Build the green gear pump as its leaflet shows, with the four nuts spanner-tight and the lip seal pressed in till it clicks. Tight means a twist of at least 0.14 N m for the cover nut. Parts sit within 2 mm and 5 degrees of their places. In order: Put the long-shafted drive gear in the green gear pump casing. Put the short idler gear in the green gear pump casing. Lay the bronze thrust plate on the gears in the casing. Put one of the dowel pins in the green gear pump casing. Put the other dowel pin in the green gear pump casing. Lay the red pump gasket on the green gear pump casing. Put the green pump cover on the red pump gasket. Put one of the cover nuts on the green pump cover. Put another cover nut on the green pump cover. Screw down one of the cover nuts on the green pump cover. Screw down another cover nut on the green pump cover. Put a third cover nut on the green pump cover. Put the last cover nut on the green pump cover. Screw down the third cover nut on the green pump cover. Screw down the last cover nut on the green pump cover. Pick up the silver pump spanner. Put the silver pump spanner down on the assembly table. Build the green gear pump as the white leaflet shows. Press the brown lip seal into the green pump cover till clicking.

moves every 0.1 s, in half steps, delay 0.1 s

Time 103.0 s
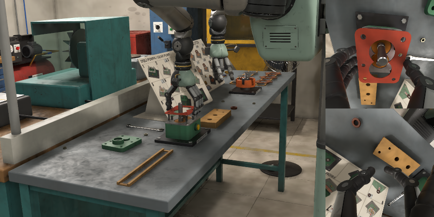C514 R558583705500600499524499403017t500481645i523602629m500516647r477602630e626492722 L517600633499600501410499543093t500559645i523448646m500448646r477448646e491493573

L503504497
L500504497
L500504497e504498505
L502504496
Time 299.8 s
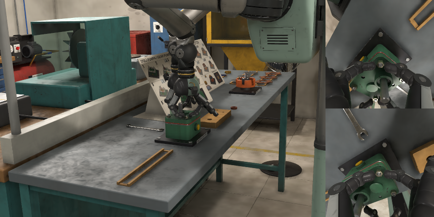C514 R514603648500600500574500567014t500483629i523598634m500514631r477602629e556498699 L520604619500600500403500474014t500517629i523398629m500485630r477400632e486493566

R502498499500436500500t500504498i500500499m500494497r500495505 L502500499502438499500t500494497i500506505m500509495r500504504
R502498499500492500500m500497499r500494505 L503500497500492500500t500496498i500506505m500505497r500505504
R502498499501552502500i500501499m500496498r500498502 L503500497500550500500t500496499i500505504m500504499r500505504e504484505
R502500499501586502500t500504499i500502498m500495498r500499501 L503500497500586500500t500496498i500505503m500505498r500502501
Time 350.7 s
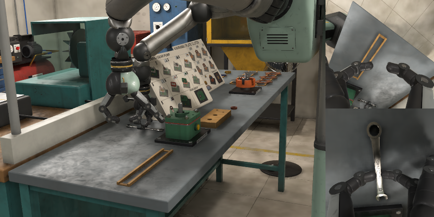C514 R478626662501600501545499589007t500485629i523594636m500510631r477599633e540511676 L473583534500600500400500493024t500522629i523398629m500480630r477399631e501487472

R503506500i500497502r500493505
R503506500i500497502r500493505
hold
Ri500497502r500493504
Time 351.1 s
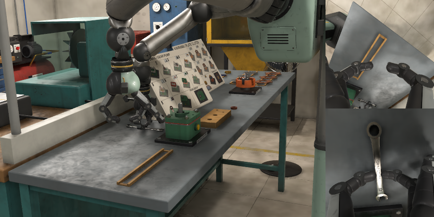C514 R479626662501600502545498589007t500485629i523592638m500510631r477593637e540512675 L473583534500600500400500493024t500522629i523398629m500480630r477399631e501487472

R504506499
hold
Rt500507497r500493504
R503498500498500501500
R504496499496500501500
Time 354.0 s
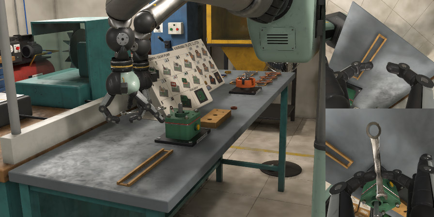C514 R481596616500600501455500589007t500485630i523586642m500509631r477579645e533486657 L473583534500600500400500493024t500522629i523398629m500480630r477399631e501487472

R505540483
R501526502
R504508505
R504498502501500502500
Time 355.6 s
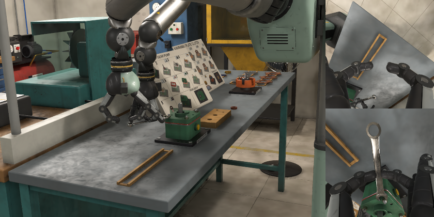C514 R486603610500600500443500582007t500485630i523586642m500509631r477579645e532490655 L473583534500600500400500493024t500522629i523398629m500480630r477399631e501487472

R504498502
R505498503
hold
R503498500
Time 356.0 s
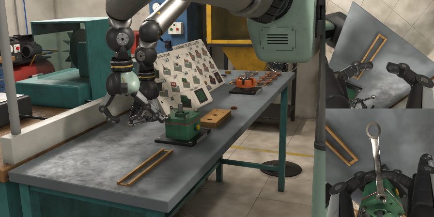C514 R486603611500600500443500582007t500485630i523586642m500509631r477579645e532490655 L473583534500600500400500493024t500522629i523398629m500480630r477399631e501487472

R503498500
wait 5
R503498503
R501498504500504500500
R499498506
R498498507498504501500
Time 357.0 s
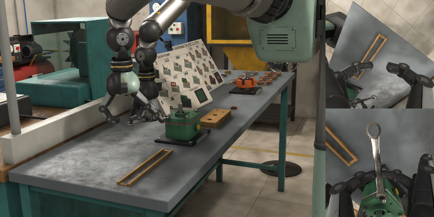C514 R486603611500600500444500583007t500485630i523586642m500509631r477579645e532490655 L473583534500600500400500493024t500522629i523398629m500480630r477399631e501487472

R499498508498508501500
R499496508500510500500
R498496510501512502500
R498498510501514502500
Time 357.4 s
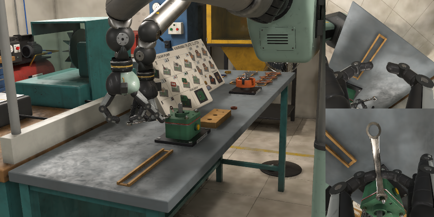C514 R485603613500600500449500586007t500485630i523586642m500509631r477579645e532490656 L473583534500600500400500493024t500522629i523398629m500480630r477399631e501487472

R500498510500512500500
R500498510500510500500t500508495m500490495
R501498507500508500500
R504498505
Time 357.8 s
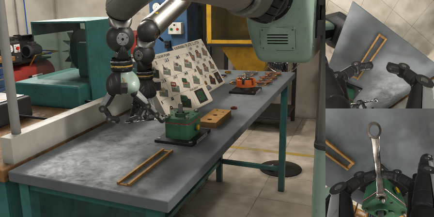C514 R484603615500600500457500590007t500485630i523586642m500509631r477579645e533491657 L473583534500600500400500493024t500522629i523398629m500480630r477399631e501487472

hold
R506498501
R506498501
R505498503
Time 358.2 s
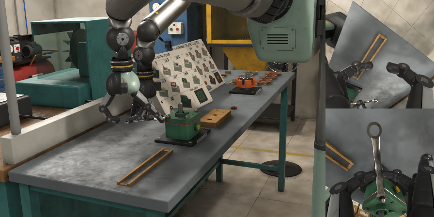C514 R484603615500600500459500591007t500485630i523586642m500510632r477579645e533491658 L473583534500600500400500493024t500522629i523398629m500480630r477399631e501487472

R505498503
R507500505
R508498504
R508498504
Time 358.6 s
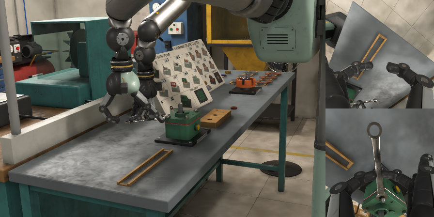C514 R485603616500600500459500591007t500485629i523587642m500510632r477579645e533491659 L473583534500600500400500493024t500522629i523398629m500480630r477399631e501487472

R507498505
R507498505
R508498504
hold
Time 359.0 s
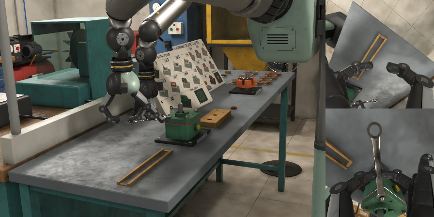C514 R486603616500600500459500591007t500485629i523587642m500510632r477579645e533491660 L473583534500600500400500493024t500522629i523398629m500480630r477399631e501487472

hold
hold
R499498506498510501500m500489493
R497498513498520501500
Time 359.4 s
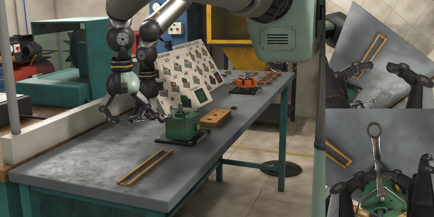C514 R486603617500600500459500591007t500485629i523587642m500510632r477579645e533491660 L473583534500600500400500493024t500522629i523398629m500480630r477399631e501487472

R495498517500524500500
R497498518500524500500
R498498517500524500500
R500498518500522500500
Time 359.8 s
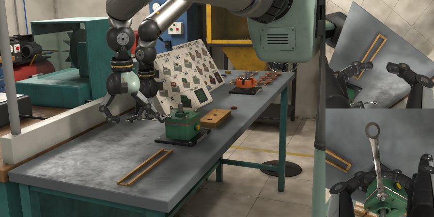C514 R485603619500600500473500596007t500485630i523587642m500510632r477579645e534492662 L473583534500600500400500493024t500522629i523398629m500480630r477399631e501487472

R500498513500514500500
hold
R502498506
hold
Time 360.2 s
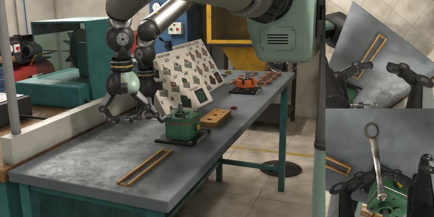C514 R485603621500600499483501599007t500485630i523587642m500509631r477579645e534493664 L473583534500600500400500493024t500522629i523398629m500480630r477399631e501487472

hold
R503500500501492502500
R503500495501486502500
R503498495500490500500
hold
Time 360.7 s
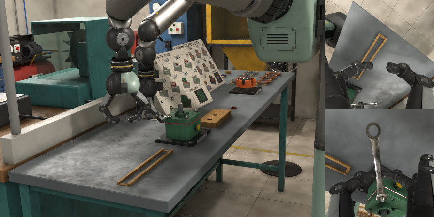C514 R485603620499600500478500598007t500485630i523587642m500509631r477579645e534492663 L473583534500600500400500493024t500522629i523398629m500480630r477399631e501487472

hold
R497496497
R491496492
R487498490
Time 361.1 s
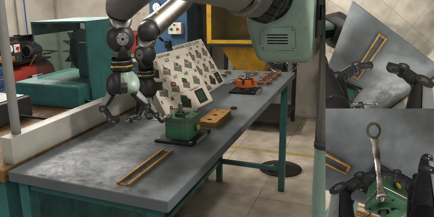C514 R485603620500600500476500597007t500485630i523587642m500509631r477579645e534492662 L473583534500600500400500493024t500522629i523398629m500480630r477399631e501487472

R487498490
R487496493
R489496493
R495498497
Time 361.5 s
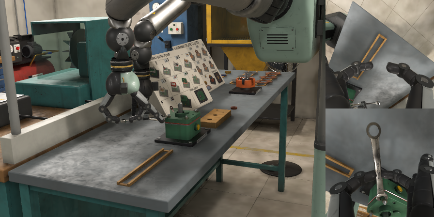C514 R481603618500600500476500597007t500485630i523587642m500509631r477579645e533493659 L473583534500600500400500493024t500522629i523398629m500480630r477399631e501487472

hold
hold
hold
hold
R516468495
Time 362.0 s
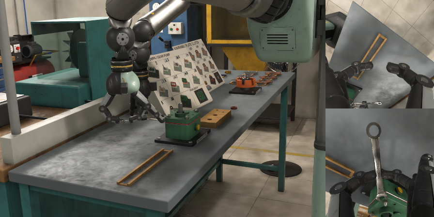C514 R480603617500600500476500597007t500485630i523587642m500510631r477579645e532493657 L473583534500600500400500493024t500522629i523398629m500480630r477399631e501487472

R534440485
R558434473
R580444466
R592452474500510500500
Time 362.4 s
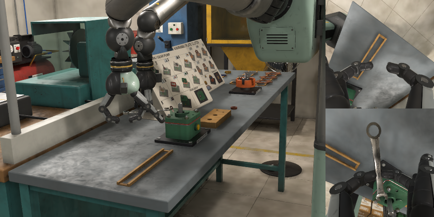C514 R487593614499600500476500597007t500485630i523587642m500510631r477579645e534486661 L473583534500600500400500493024t500522629i523398629m500480630r477399631e501487472

R593458491500524500500
R579474531502546499500
R560494567502562499500
R548506587500570497500
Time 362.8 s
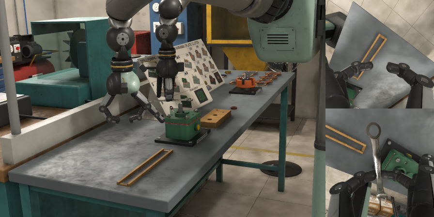C514 R505585613499600501495499600007t500485630i523587642m500510631r477579645e539481671 L473583534500600500400500493024t500522629i523398629m500480630r477399631e501487472

R540510594500572497500
R535510593502572499500
R535510593503572497500
R535510590503570497500
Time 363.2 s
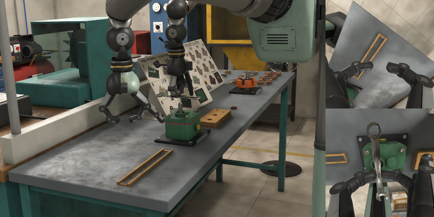C514 R514587633501600502547498588007t500485630i523587642m500510631r477579645e549484689 L473583535500600500400500493024t500522629i523398629m500480630r477399631e501487472

R535510593502572499500e558512561
R536512595502572499500e562508558
R533514592502570499500
R528528575502556499500
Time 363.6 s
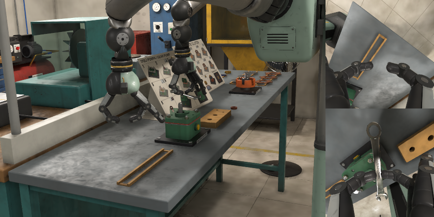C514 R520589653503600502586496551007t500485630i523587642m500510631r477579645e562487702 L473583534500600500400500493024t500522629i523398629m500480630r477399631e501487472

R520544556502542499500
R512554531500524497500
R506550511
R503530500
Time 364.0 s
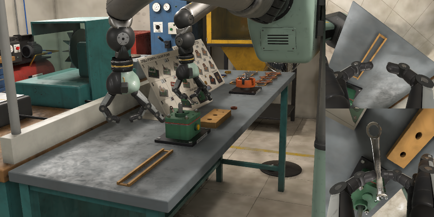C514 R524597665505600501598495521007t500485630i523587642m500510631r477579645e570494709 L473583535500600500400500493024t500522629i523398629m500480630r477399631e501487472

R503510497501500502500
R503498500
hold
R503498500
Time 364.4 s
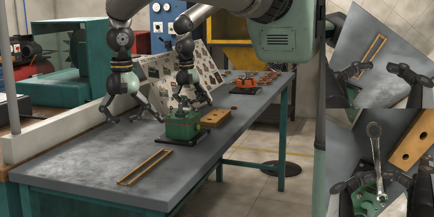C514 R525603665505600501598495519007t500485630i523587642m500510631r477579645e569496709 L473583534500600500400500493024t500522629i523398629m500480630r477399631e501487472

R499498496
R498498491
R497496490500500497500
R500498490
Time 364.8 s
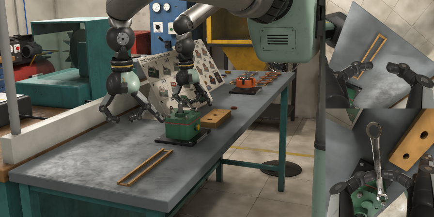C514 R524602664505600501598495520007t500485630i523587642m500510631r477579645e568496708 L473583534500600500400500493024t500522629i523398629m500480630r477399631e501487472

R501498489
R504500492
R505500493
hold
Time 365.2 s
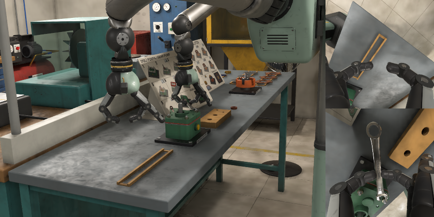C514 R524602662506600502598493520007t500485630i523587642m500509631r477579645e566496707 L473583534500600500400500493024t500522629i523398629m500480630r477399631e501487472

R503498497
R503498497
R503498497t500507496m500489492
R503498497
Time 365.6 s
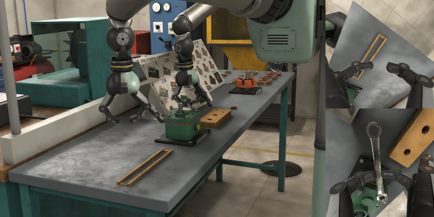C514 R524603661506600502598493520007t500485630i523587642m500510631r477579645e566496706 L473583534500600500400500493024t500522629i523398629m500480630r477399631e501487472

R503498500
hold
hold
hold
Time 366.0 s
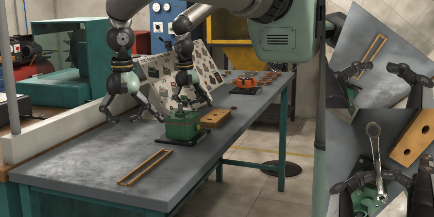C514 R524603661506600501598493520007t500485630i523587642m500509631r477579645e566497707 L473583534500600500400500493024t500522629i523398629m500480630r477399631e501487472

hold
hold
hold
R506500501500504500500
R508500501500506500500
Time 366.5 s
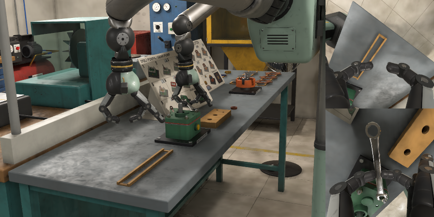C514 R524603661506600502598493519007t500485630i523587642m500509631r477579645e566496707 L473583534500600500400500493024t500522629i523398629m500480630r477399631e501487472

R510500502498506501500
R510498502498506501500
R511498501500510500500m500490494
R514498501500514500500
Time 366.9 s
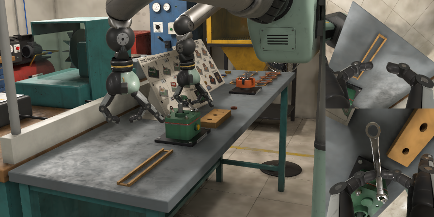C514 R525603662506600501599494515007t500484630i523587642m500509630r477579645e568497708 L473583534500600500400500493024t500522629i523398629m500480630r477399631e501487472

R514500501500514500500
R512500498500512500500
R503498500500500500500
R500498500500498500500
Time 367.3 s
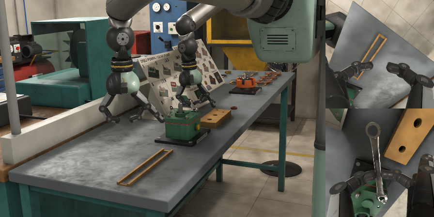C514 R528603662506600500600494505007t500484630i523587642m500509630r477579645e569498709 L473583535500600500400500493024t500522629i523398629m500480630r477399631e501487472

R500498500
hold
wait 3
R503498500500502500500
R506498501500504500500
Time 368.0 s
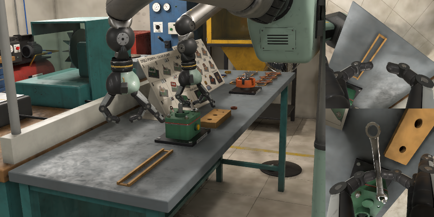C514 R527603662507600500600493506007t500484630i523587642m500509630r477579645e569498709 L473583534500600500400500493024t500522629i523398629m500480630r477399631e501487472

R506498501500506500500
R507498502
R507498502500504500500t500508494m500491495
R506498501
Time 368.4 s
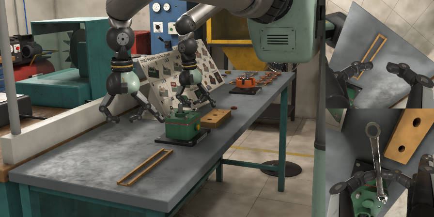C514 R528603662507600500600493503007t500484630i523587642m500509630r477579645e570498709 L473583534500600500400500493024t500522629i523398629m500480630r477399631e501487472

R504498499500502500500
hold
R502498499
hold
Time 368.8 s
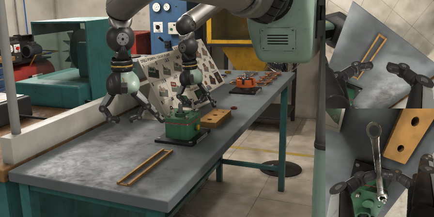C514 R528603662507600500600493501007t500485629i523587642m500510631r477579645e570498709 L473583534500600500400500493024t500522629i523398629m500480630r477399631e501487472

R499500498
hold
R500498500
hold
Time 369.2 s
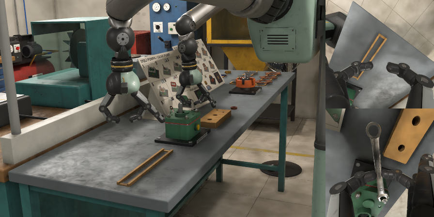C514 R528603662507600500600493502007t500485629i523587642m500510631r477579645e569498709 L473583534500600500400500493024t500522629i523398629m500480630r477399631e501487472

R503498500
R504498499
hold
R504498499t500507496m500489493
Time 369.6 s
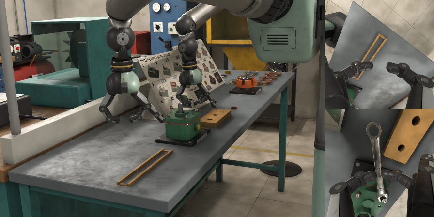C514 R528603662507600500600493502007t500485629i523587642m500510631r477579645e569498709 L473583534500600500400500493024t500522629i523398629m500480630r477399631e501487472

R505498496
R505498496
R505500496
R503500495
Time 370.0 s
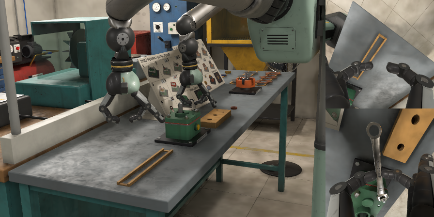C514 R528603661507600500600493502007t500485629i523587642m500510631r477579645e569498709 L473583534500600500400500493024t500522629i523398629m500480630r477399631e501487472

R503498495
R503498495
R503498495
R503498495
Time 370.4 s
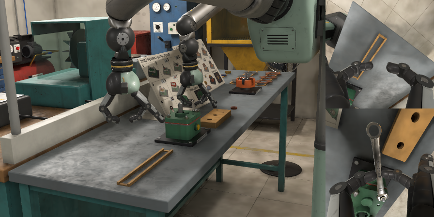C514 R529603660507600500600493502007t500485629i523587642m500510631r477579645e569498708 L473583534500600500400500493024t500522629i523398629m500480630r477399631e501487472

R505498496
hold
hold
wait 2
R507498499501508502500
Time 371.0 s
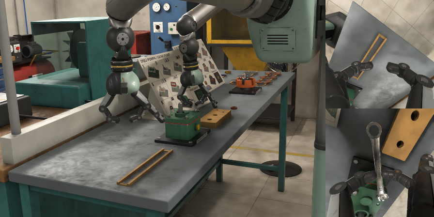C514 R529603659507600500600493502007t500485629i523587642m500510631r477579645e568498708 L473583534500600500400500493024t500522629i523398629m500480630r477399631e501487472

R513498500501516502500
R516498500500518500500
R516500500500520500500
R514500499500520500500t500506497m500488492
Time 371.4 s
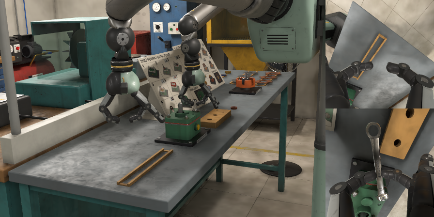C514 R531603659507600500599494492007t500485629i523587642m500510631r477579645e570499709 L473583534500600500400500493024t500522629i523398629m500480630r477399631e501487472

R516498497500518500500
R516498497498518501500
R516500497498518501500
R512498498500512500500
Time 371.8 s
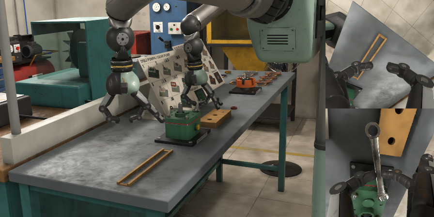C514 R533603659506600499598494480007t500485629i523587642m500510631r477579645e572500711 L473583534500600500400500493024t500522629i523398629m500480630r477399631e501487472

hold
hold
hold
R509500498499508498500
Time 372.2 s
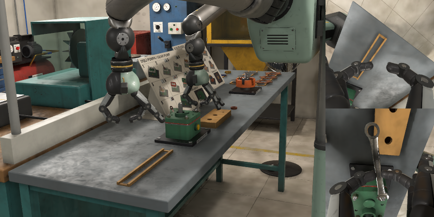C514 R534603659506600499596494473007t500485629i523587642m500510631r477579645e573500711 L473583534500600500400500493024t500522629i523398629m500480630r477399631e501487472

R515500496500516500500
R517498496500518500500
R516498495500520500500
R516498495500520500500
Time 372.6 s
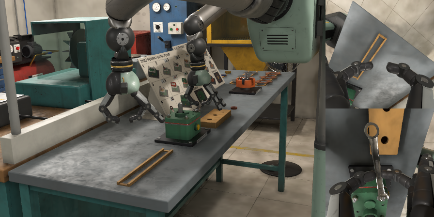C514 R536603658506600498594494465007t500484630i523587642m500509631r477579645e574501712 L473583534500600500400500493024t500522629i523398629m500480630r477399631e501487472

R515498493498518501500
R512498496498512501500
hold
hold
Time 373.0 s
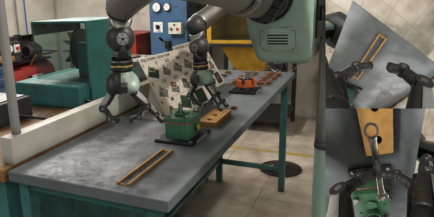C514 R538603657506600497589494454007t500484630i523587642m500509631r477579645e576502713 L473583534500600500400500493024t500522629i523398629m500480630r477399631e501487472

R498500501499492498500
R494500502499486498500e489494496
R497498503500490500500
R498496501
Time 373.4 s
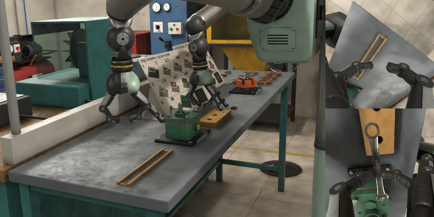C514 R537603658506600497591493459007t500484630i523587642m500509631r477579645e575501712 L473583534500600500400500493024t500522629i523398629m500480630r477399631e501487472

hold
hold
hold
hold
R502498509
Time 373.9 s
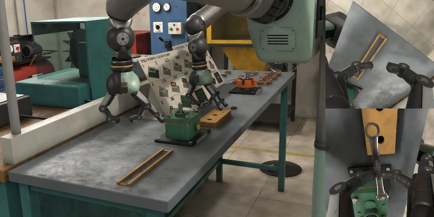C514 R537603658506600497591493460007t500484630i523587642m500509631r477579645e575501712 L473583534500600500400500493024t500522629i523398629m500480630r477399631e501487472

R503498516
R505498519
R506498521
R506498521
